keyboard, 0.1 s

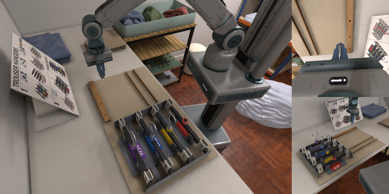R -191 496 582, -1 100 0, -88 -1 -47, 4. Base. Camera 647, 3 75 66, 100 -4 0

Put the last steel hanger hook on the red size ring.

> d27 s14 x4
